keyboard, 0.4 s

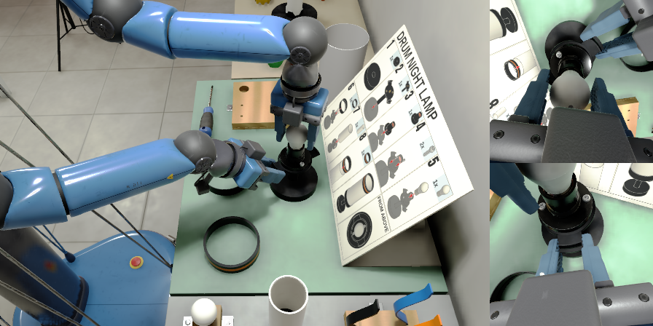R 27 672 512, 62 71 34, 49 -1 -87, 28. L 75 599 538, 0 100 0, -92 0 39, 54. Base. Camera 1554, -4 78 62, 100 5 0

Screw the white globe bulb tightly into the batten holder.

R> x28 L> q51
